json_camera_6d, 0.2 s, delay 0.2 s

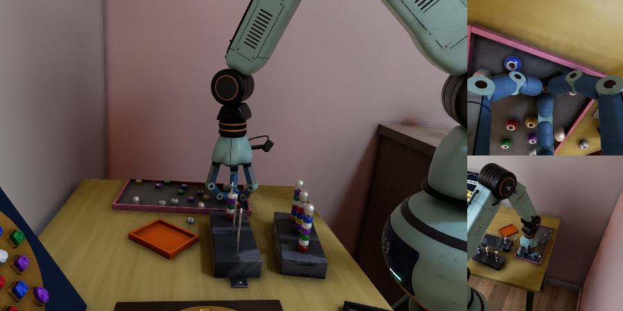R -4 98 776, -1 96 29, -9 29 -95, 9, tips 0 -12 133, 12 6 134, -10 6 134. Base. Camera 1150, 9 -95 -29
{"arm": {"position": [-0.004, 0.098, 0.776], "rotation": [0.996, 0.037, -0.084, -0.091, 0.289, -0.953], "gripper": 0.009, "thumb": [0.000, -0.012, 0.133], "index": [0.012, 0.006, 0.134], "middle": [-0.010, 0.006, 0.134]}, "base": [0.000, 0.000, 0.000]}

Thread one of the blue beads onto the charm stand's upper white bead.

{"arm": {"position": [-0.003, 0.094, 0.773], "rotation": [0.995, 0.042, -0.087, -0.096, 0.289, -0.953], "gripper": 0.000, "thumb": [0.000, -0.011, 0.131], "index": [0.010, 0.005, 0.131], "middle": [-0.009, 0.005, 0.131]}, "base": [0.000, 0.000, 0.000]}
